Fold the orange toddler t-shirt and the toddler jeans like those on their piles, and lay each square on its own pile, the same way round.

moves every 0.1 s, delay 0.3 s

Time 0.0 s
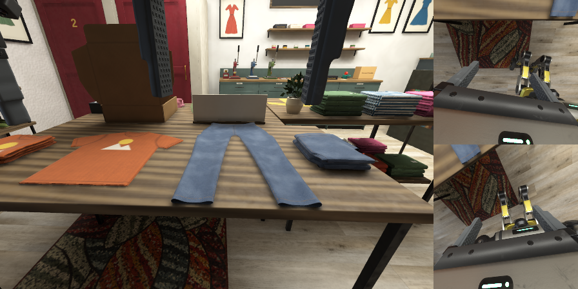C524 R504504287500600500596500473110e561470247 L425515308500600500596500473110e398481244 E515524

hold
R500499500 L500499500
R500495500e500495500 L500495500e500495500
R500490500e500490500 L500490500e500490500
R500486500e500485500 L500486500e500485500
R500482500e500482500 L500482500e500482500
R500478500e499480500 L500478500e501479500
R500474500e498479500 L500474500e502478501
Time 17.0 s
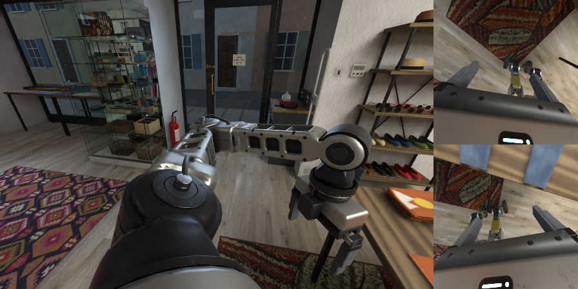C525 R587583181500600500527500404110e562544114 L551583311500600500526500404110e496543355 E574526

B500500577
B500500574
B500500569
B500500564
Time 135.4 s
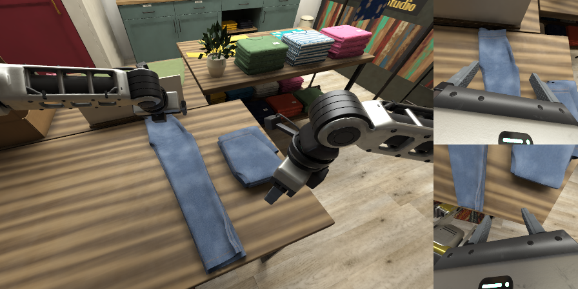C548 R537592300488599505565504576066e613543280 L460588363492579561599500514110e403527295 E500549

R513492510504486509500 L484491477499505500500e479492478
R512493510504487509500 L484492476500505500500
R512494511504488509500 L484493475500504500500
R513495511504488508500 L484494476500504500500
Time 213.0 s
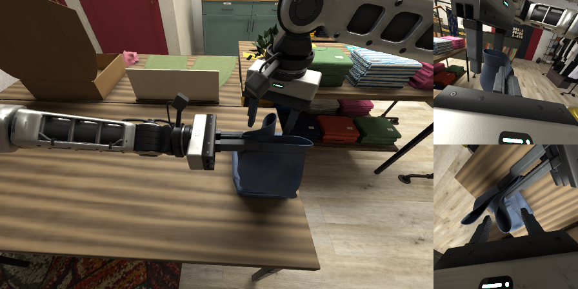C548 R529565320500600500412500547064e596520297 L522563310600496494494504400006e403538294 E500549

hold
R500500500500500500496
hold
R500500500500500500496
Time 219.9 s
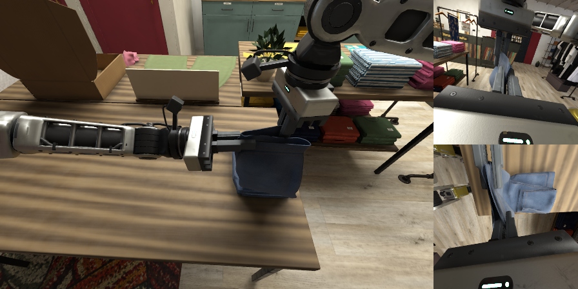C548 R534565314498600500488500599004e603519291 L520562310599490494495504400008e402540293 E500549

L489500501500500498500
L491500500500501498500
L494500500
hold
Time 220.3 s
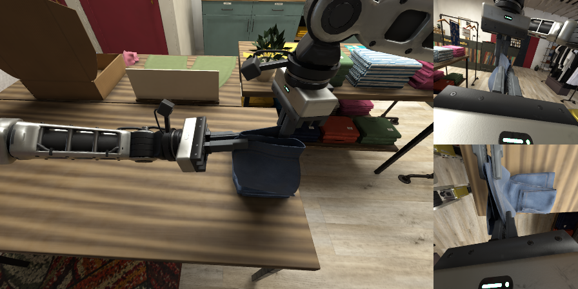C548 R534565314498600500488500599004e603519291 L516562311599484495495504400008e400542291 E500549

hold
hold
hold
hold
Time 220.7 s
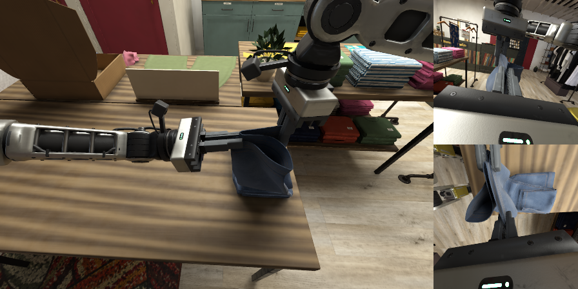C548 R534565314498600500488500599004e603519291 L514562310598483494494504400008e399542290 E500549

hold
hold
hold
hold
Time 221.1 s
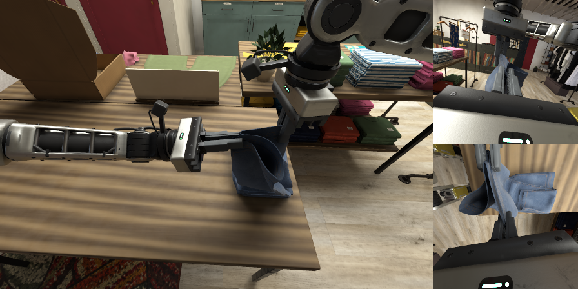C548 R534565314498600500488500599004e603519291 L514562310598483494494504400008e399542290 E500549

hold
hold
hold
hold
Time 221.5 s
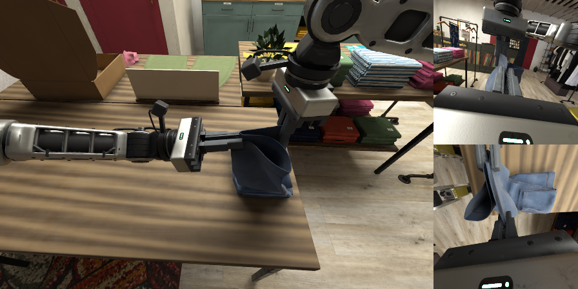C548 R534565314498600500488500599004e603519291 L514562310598483494494504400008e399542290 E500549

hold
hold
hold
hold
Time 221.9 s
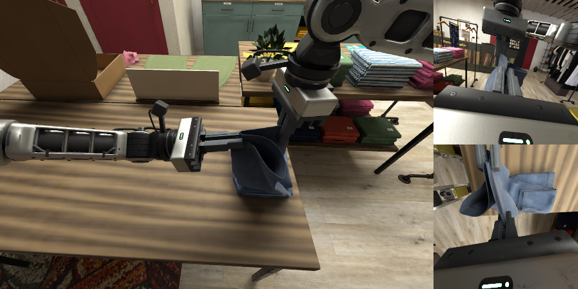C548 R534565314498600500488500599004e603519291 L514562310598483494494504400008e399542290 E500549

hold
hold
hold
L498501500499500499540
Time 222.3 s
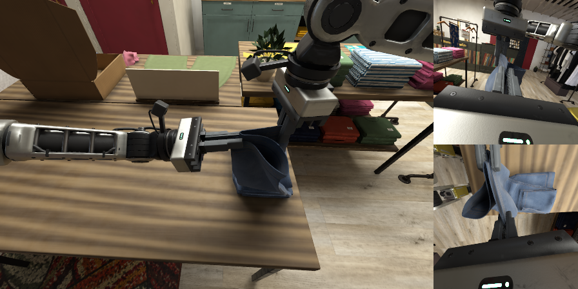C548 R534565314498600500488500599004e603519291 L514562310598483494494504400008e399542290 E500549

L498502500499500499540
L499502499500500499540
L499503499500500498540
L499503499500500497540
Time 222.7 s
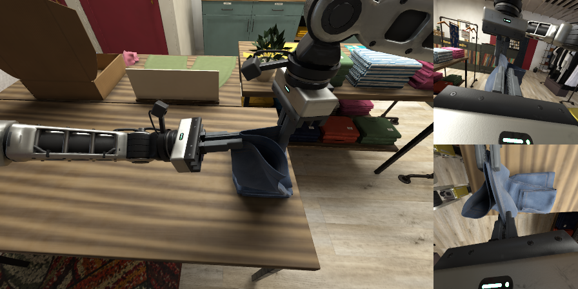C548 R534565314498600500488500599004e603519291 L514562310598482494494503400008e399542290 E500549

L500503500500500497540
L503503500499500497540
L506503499499500497537
L509503499499500497500
